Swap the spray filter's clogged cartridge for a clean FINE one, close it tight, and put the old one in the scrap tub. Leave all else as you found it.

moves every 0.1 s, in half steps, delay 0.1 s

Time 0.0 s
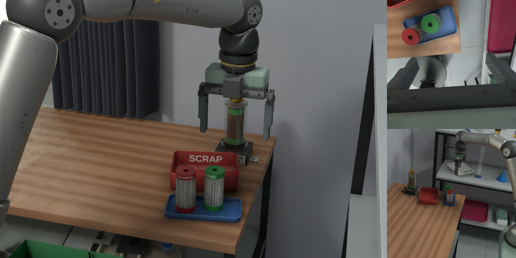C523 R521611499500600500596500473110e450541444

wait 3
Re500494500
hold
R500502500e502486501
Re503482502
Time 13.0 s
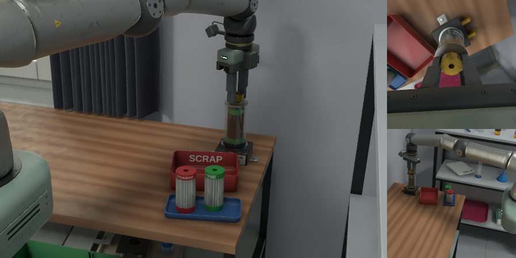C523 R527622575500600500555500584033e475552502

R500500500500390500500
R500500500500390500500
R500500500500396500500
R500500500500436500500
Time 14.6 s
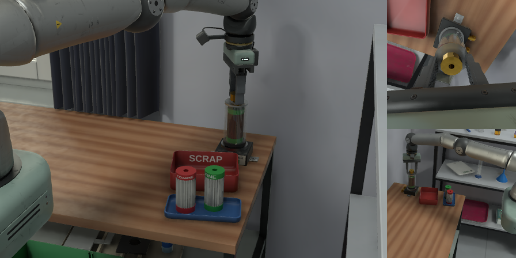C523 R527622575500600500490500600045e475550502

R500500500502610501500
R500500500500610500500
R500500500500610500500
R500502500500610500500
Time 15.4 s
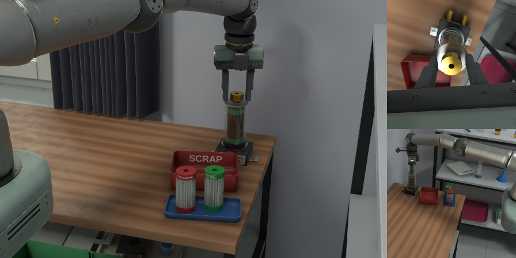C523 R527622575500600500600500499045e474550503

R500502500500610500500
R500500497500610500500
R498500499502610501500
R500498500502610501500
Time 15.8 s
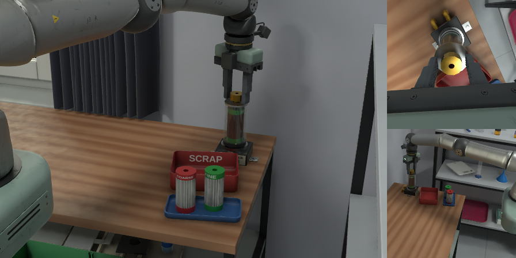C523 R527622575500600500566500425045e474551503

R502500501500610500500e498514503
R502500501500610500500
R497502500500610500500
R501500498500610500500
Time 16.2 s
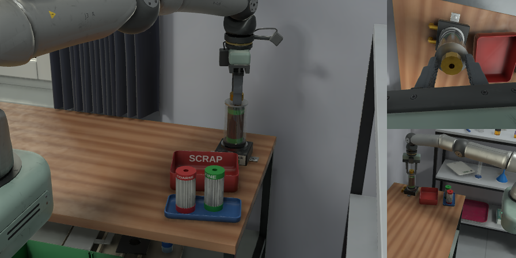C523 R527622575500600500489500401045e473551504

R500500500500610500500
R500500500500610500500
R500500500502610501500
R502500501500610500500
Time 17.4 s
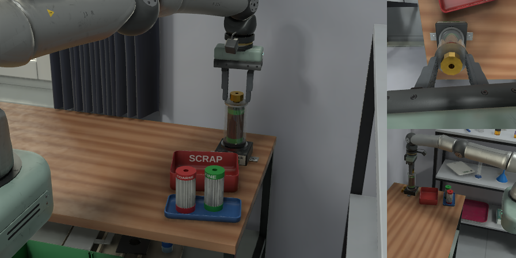C523 R527621575500600500402500519045e473552504

R500500500500500500464
hold
R500500500500492500500
R500500500500452500500
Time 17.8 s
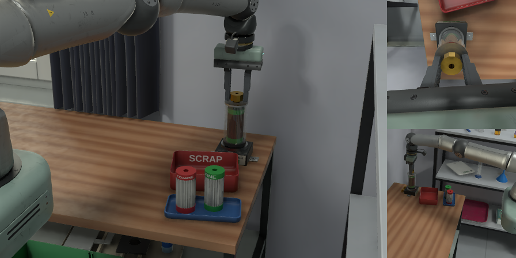C523 R527621575500600500402500518032e473552504

R500500500500412500500
R500500500500394500500
R500500500500390500500
R500498500500390500500
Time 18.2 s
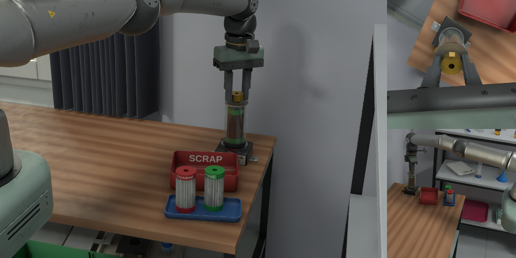C523 R527621575500600500411500455032e473552504

R500498500500390500500
R500498500500390500500
R500498500500390500500
R500498500500390500500
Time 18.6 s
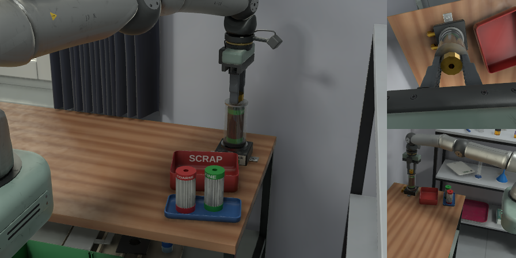C523 R527621575500600500474500404032e474551503

R500498500500388500500
R500496500500388500500
R500496500500390500500
R500496500500390500500
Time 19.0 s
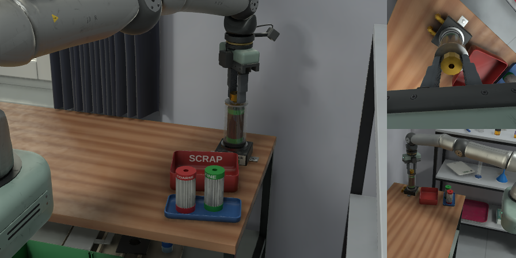C523 R527621575500600500554500416032e474551503

R500496500500390500500
R500496500500390500500
R500496500500390500500
R500494500500390500500e496496502
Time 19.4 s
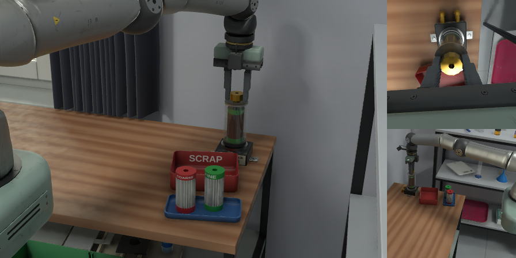C523 R527621575500600500599500484032e474551503

R500494500500390500500
R500494500500390500500
R500494500500388500500
R500494500500388500500
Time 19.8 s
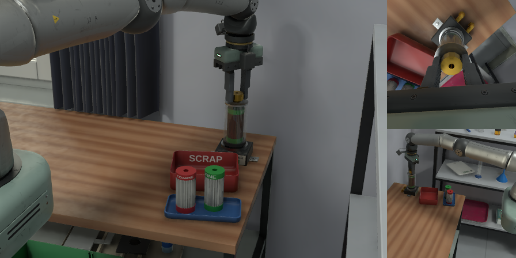C523 R527621575500600500578500562032e474551503

R500494500500390500500
R500494500500390500500
R500492500500388500500
R500492500500388500500
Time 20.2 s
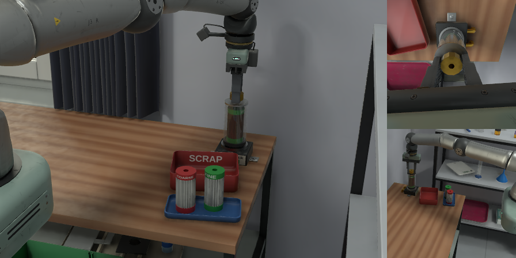C523 R527621575500600500506500600032e475551503

R500492500500398500500
R500492500500436500500
hold
hold
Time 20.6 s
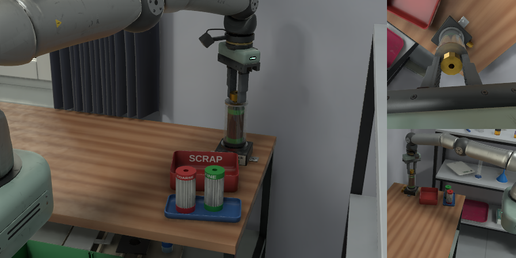C523 R527621575500600500448500586032e475550502

hold
R500496500500500500512
R500500500500508500500
R500500500500546500500
R500506497500588500500
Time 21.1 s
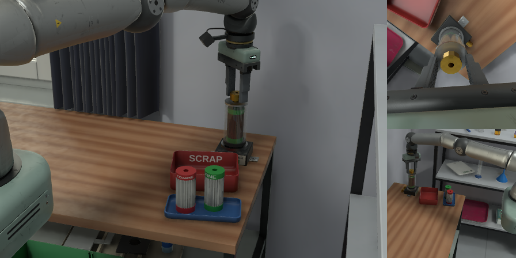C523 R527621576500600500449500586044e475550502

R498504499500608500500
R498500499500610500500
R500500500499610502500
R500500500500610500500
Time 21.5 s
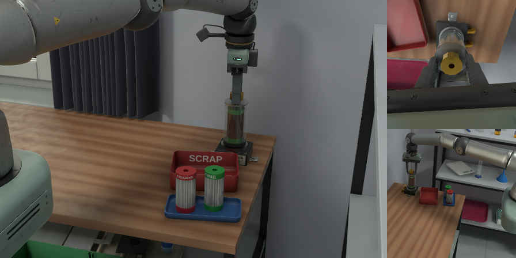C523 R527621575500600500522500598044e474549503

R500502500500610500500
R497498500500610500500
R501500498500610500500
R500502500500610500500
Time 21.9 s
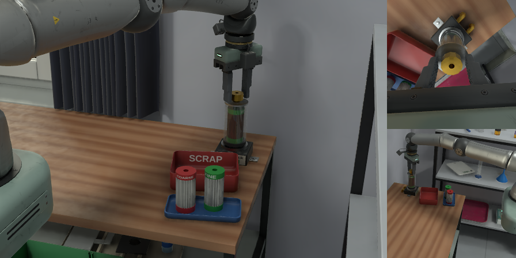C523 R527621575500600500587500549044e474550503

R500500500500610500500
R500500500502610501500
R501500498500610500500
R500500500500610500500
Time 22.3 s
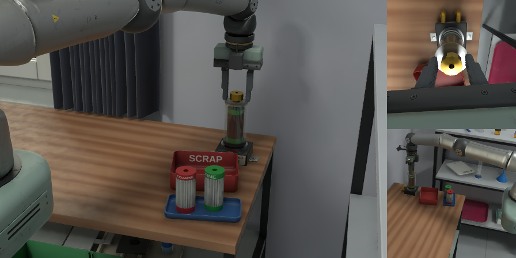C523 R527621575500600500598500479044e474550503

R500502500500610500500
R500498500500610500500
R500500500500610500500
R500500500500610500500
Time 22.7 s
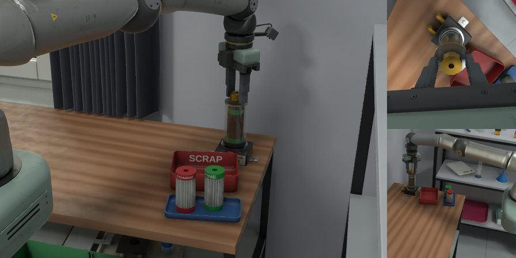C523 R527621575500600500540500409044e474551503

R499498502502610501500
R500502500502610501500
R500500500500610500500
R500498500500610500500
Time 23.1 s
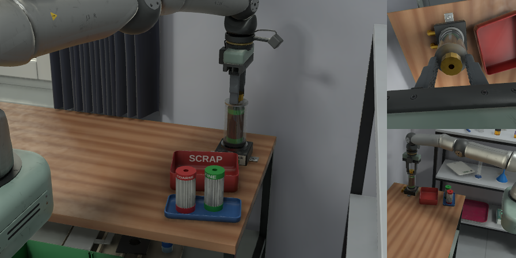C523 R527621575500600500459500409044e473551503

R500500500500610500500
R500500500500612500500
R500502500500612500500
R500500500500602500500
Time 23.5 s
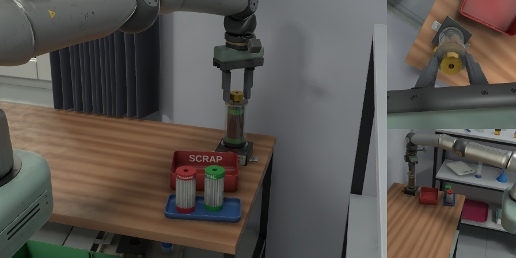C523 R527621575500600500409500459044e473551504

R500498500500562500500
R500500500500522500500
hold
hold
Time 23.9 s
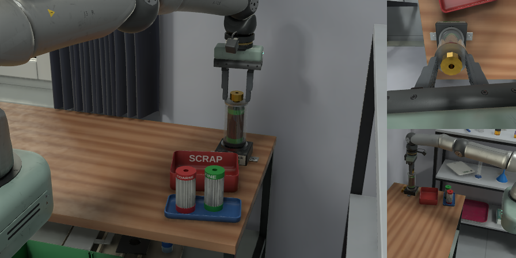C523 R527621575500600500402500518044e473551504

R500500500500500500460
R500500500500500500460
R500500500500500500468
hold
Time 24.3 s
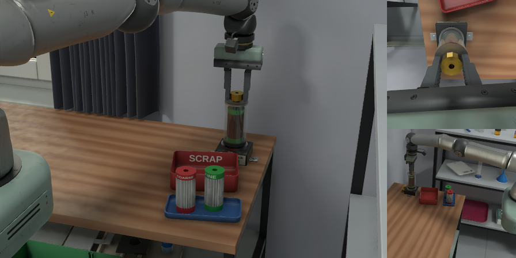C523 R527621575500600500402500519032e473551504

R500500500500492500500
R500500500500452500500
R500500500500412500500
R500500500500394500500
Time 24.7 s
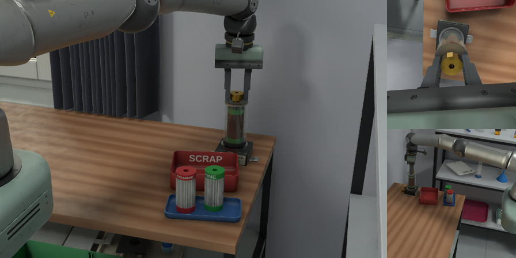C523 R527621575500600500400500503032e473551504

R500498500500390500500
R500498500500390500500
R500498500500390500500
R500498500500390500500
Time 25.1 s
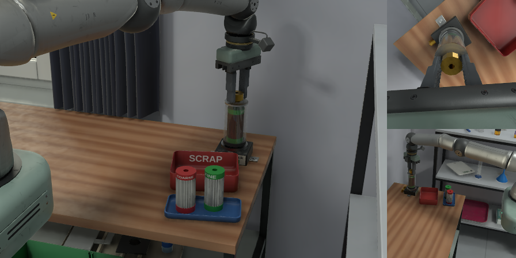C523 R527621575500600500437500422032e473551503

R500498500500390500500
R500498500500390500500
R500496500500388500500
R500496500500388500500
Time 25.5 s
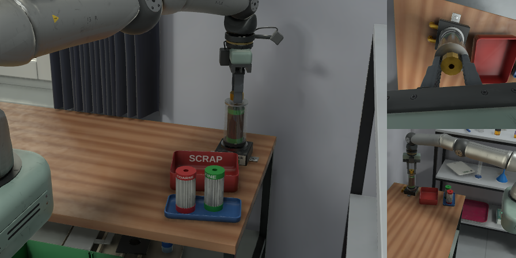C523 R527621575500600500515500401032e474551503

R498496499500390500500
R498496499500390500500
R498496499500390500500
R500496500500390500500
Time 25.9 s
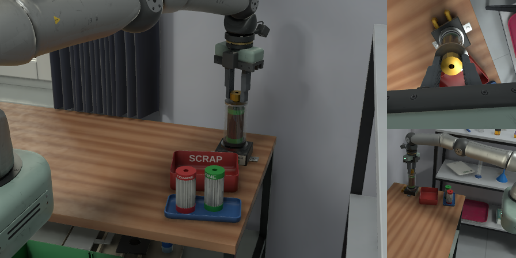C523 R527621575500600500584500446032e474550503

R500496500500390500500
R500494500500388500500
R501494498500390500500
R501494498500390500500
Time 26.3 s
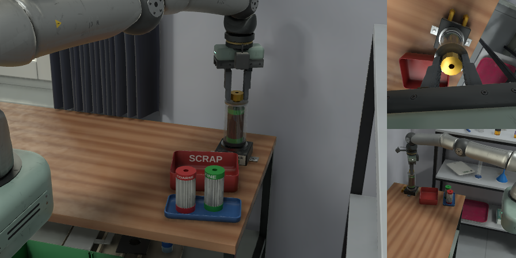C523 R527621575500600500599500515032e475551502

R501494498500390500500
R501494498500388500500
R501494498500388500500
R501492498500390500500
